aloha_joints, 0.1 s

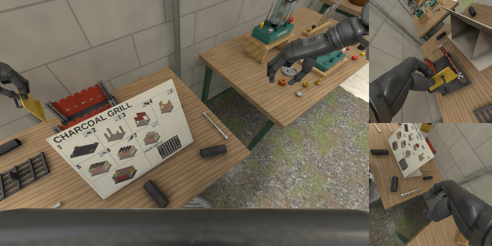R joints 106 69 -104 96 124 -65 -51, 440 -299 1103, 0 0 -100, 32 95 0, 40, tips 15 19 124, 23 74 126, 7 74 125, -10 41 67, -21 39 60. L joints 99 83 -102 73 126 -72 -71, 415 531 1056, 1 0 -100, -60 80 0, 0, tips 16 -41 125, 23 -54 126, 7 -54 125, -10 -43 56, -22 -42 51. Torso joints 380. Base. Head 0 58. Camera 61 1 1458, 53 0 -85, 0 -100 0
[1.724, 1.453, -1.778, 1.269, 2.206, -1.253, -1.234, 0.00, 0.016, -0.041, 0.125, 0.023, -0.054, 0.126, 0.007, -0.054, 0.125, -0.010, -0.043, 0.056, -0.022, -0.042, 0.051, 1.849, 1.208, -1.812, 1.684, 2.161, -1.135, -0.894, 0.42, 0.015, 0.019, 0.124, 0.023, 0.074, 0.126, 0.007, 0.074, 0.125, -0.010, 0.041, 0.067, -0.021, 0.039, 0.060, 0.380, 0.000, 0.000, 0.000, 0.001, 1.013]

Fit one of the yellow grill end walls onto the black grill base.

[1.726, 1.455, -1.776, 1.271, 2.205, -1.255, -1.232, 0.00, 0.018, -0.058, 0.117, 0.021, -0.045, 0.122, 0.006, -0.046, 0.121, -0.011, -0.043, 0.056, -0.022, -0.042, 0.051, 1.850, 1.208, -1.813, 1.685, 2.160, -1.136, -0.893, 0.41, 0.015, 0.019, 0.124, 0.023, 0.074, 0.126, 0.007, 0.074, 0.125, -0.010, 0.041, 0.066, -0.021, 0.039, 0.059, 0.380, -0.001, -0.001, -0.033, 0.001, 1.013]
